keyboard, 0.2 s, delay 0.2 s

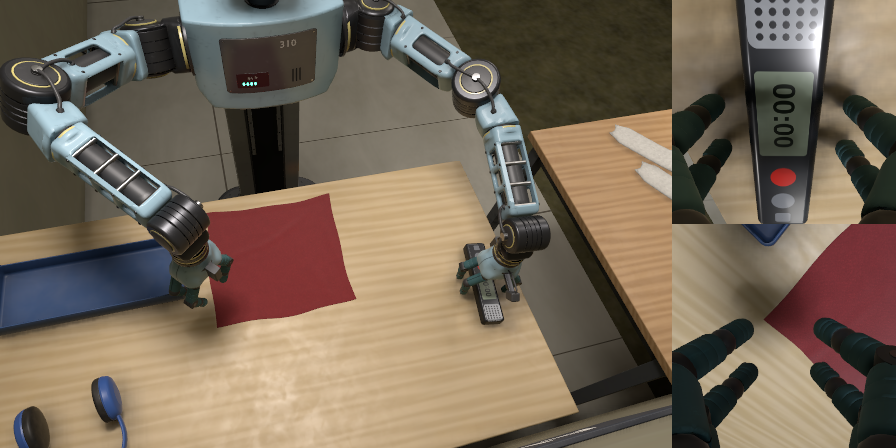R -185 825 346, 0 100 0, 54 0 84, 40, tips 19 -28 131, 19 28 131, -19 28 131, -19 -28 131. L 400 946 421, 0 100 0, -100 0 -8, 80, tips 19 48 131, 19 -48 131, -19 -48 131, -19 48 131. Base. Camera 964, 6 86 51, 100 -7 0

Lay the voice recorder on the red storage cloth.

L> x25 thumb 0 -10 0 index 0 10 0 middle 0 10 0 ring 0 -10 0
